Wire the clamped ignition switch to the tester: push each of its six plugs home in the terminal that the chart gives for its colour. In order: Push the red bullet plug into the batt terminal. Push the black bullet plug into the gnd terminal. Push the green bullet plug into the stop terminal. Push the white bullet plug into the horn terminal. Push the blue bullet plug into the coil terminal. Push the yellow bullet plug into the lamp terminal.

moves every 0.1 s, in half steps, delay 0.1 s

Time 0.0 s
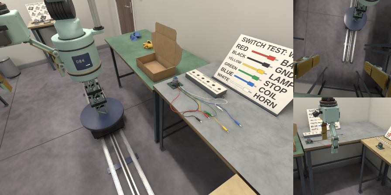C542 R387579368500600500589500546176e373404443

hold
B504500500
B514500500
B527500500
B540500500
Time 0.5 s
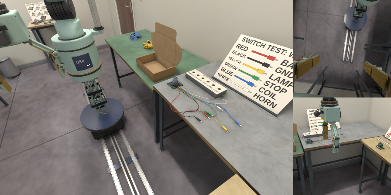C542 R389579363500600499589500546176e375404438

B550500500
B556500500
B558500500
B557500500
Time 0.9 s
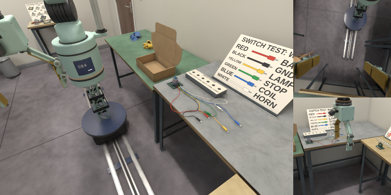C542 R400579343500600500589500546176e386404418

B553501500
B545501500
B534500500
B521499500
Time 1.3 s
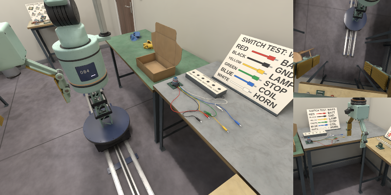C542 R409579325500600501589500546176e395404400

hold
hold
hold
hold
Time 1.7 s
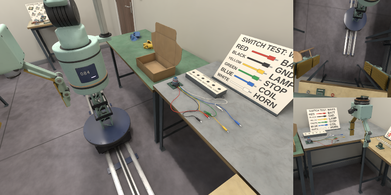C542 R410579324500600500589500546176e396404399

hold
hold
R526510510496488507460
R557522521492476515460
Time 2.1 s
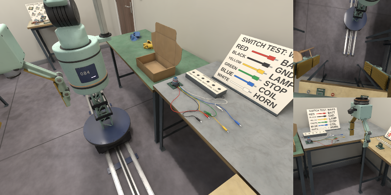C542 R411580324499600499587501549176e398404399

R581530529490468520460
R585534530489464522500
R587534531490462520460
R588534533490462520460
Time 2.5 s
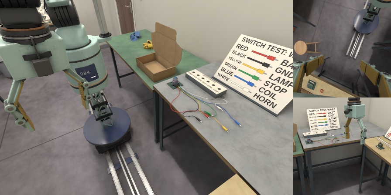C542 R429586330484598490570519569136e416406401

R588534533490462520460
R591536535489462522460
R591536535489460522460
R590536534489460522460
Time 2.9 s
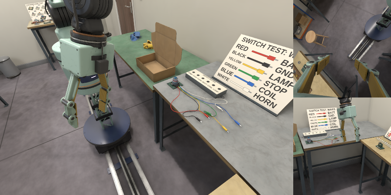C542 R448594337472593476543535583096e438412404

R591536533489460522460
R596538534487460521460
R597538535489458522460
R596538537489456522466
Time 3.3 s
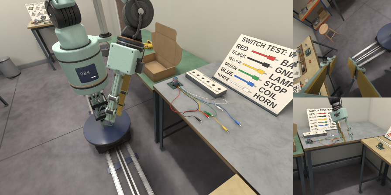C542 R468602345467585459510546588038e462422411

R596538534487456523500
R597538535487456523500
R597538535487456523500
R594538535486456522500
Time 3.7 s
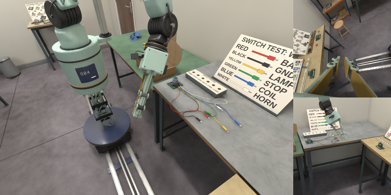C542 R489610352468574442473552581018e485435420

R594538535484454524500
R597538535486452525500
R597538535486452525500
R594538535486452525500
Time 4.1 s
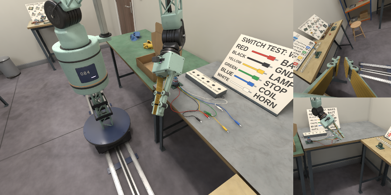C542 R510618360477563426439550561018e504450433

R594540535485450526500
R596538534485448526500
R597538535485446526500
R594538535486446528500
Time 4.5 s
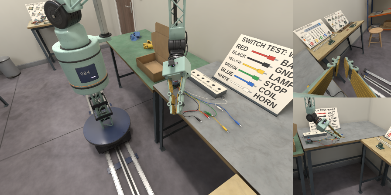C542 R530626367494551414413539529018e519466444

R596540534485446529500
R596540534483446528500
R596538534485444526500
R596538534486444528500
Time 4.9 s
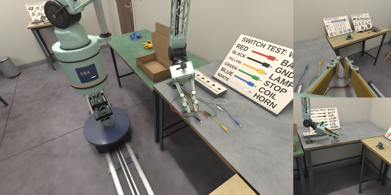C542 R551635375517543411402519490018e527481452

R587534529487448526500
R572530524490456520500
R546520514494468513500
R520508504498482506500
